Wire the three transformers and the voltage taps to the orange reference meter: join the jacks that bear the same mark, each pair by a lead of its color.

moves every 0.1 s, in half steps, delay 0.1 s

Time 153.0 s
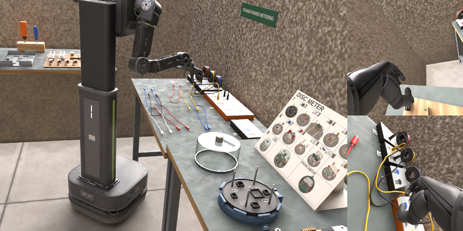C524 R551661741529594481570493571011t515522591i515556592m506536562r492534556l482532550e465624686 L388595845500600500440500420011t515477591i514444592m505463563r491466556l482467550e317523787

R474508539523534522500e512504512
R472508538524536520500e511504509
R472508538526536521500e510504507
R474508539525536518500e510504507
R474510539527534517500e506502505
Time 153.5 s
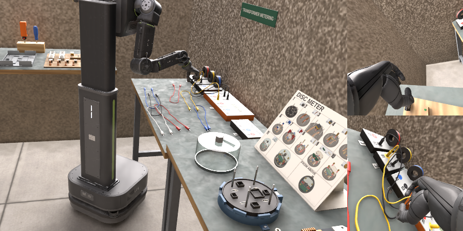C524 R545662751510599493587495549011t515522591i515556592m506536562r492534556l482532550e468625689 L388595845500600500440500420011t515477591i514444592m505463563r491466556l482467550e317522787

R474510537526534514500e504500502
R473510536529534513500e502500501
R471510535530536511500e500500500
R470510537531536510500e497500501
R470510537529536509500e496500500
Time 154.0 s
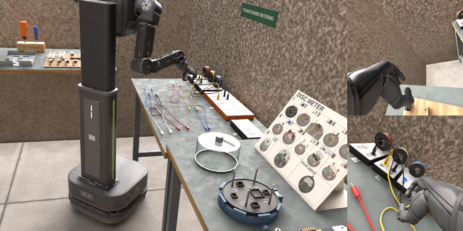C524 R539665760501599512597496524011t515522591i515556592m506536562r492534556l482532550e469626689 L388595845500600500440500420011t515477591i514444592m505463563r491466556l482467550e317522787

R471510535530534507500e495500502
R471510535531534505500e492500503
R471510535531536503500e489500504
R470510537532536502500e488500508
R470512537530536501500e484500510
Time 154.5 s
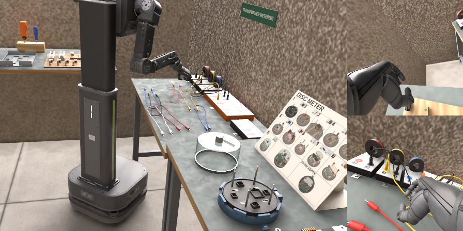C524 R532667769503594533600498497011t515522591i515556592m506536562r492534556l482532550e467626690 L388595845500600500440500420011t515477591i514444592m505463563r491466556l482467550e317522787

R469514534531536499500e479502517
R472522531528532497500e481502518
R478534525521524497500e493502515
R486536516514514498500e505502509
R492526507e507502503
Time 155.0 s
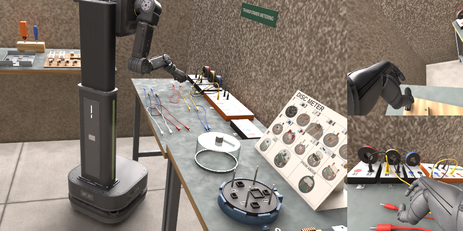C524 R527671776514586549596499474011t515522591i515556592m506536562r492534556l482532550e464626693 L388595845500600500440500420011t515477591i514444592m505463563r491466555l482467550e317522787

hold
R501502498
hold
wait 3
R504500495
hold
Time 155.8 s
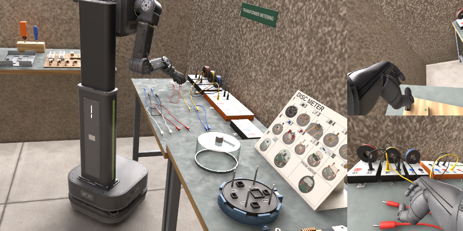C524 R526674777515585551596500472011t515522591i515556592m506536562r492534556l482532550e465626693 L388595845500600500440500420011t515477591i514444592m505463563r491466556l482467550e317522787

hold
R502500496500502500500
hold
hold
R508520517e529506513
R515540535e556510526
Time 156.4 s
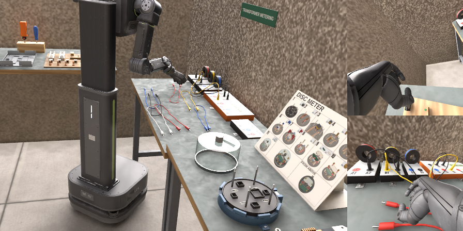C524 R526674777515585551596500472011t515522591i515556592m506536562r492534556l482532550e465626693 L388595845500600500440500420011t515477591i514444592m505463563r491466555l482467550e317522787

R518556539e569510532
R515556531e560506527
R510538516e538504517
R505518504e520502509
hold
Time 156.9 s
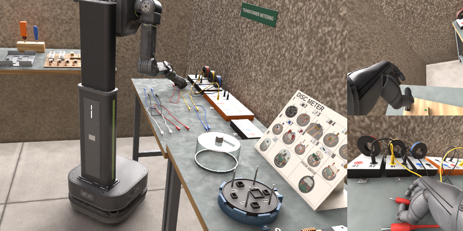C524 R529683784516585551596499471011t515523590i515556591m506536562r492534556l482532550e476628699 L388595845500600500440500420011t515477591i514444592m505463563r491466556l482467550e317522787

hold
R501506498i499501500
Rt498500501m499501501
R501504498e504500500
R501502498e510500498
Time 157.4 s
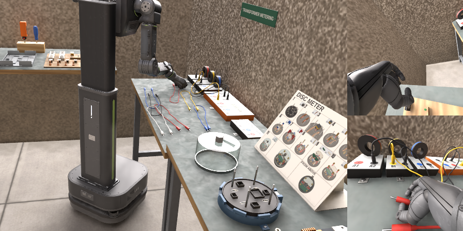C524 R529683784515585551596500472011t515523590i514556591m505536562r492534556l482532550e477628699 L388595845500600500440500420011t515477591i514444592m505463563r491466556l482467550e317522787

R501502498500502500500i499501501e510500498
Ri499501501m500500501
Rt498499501
hold
hold
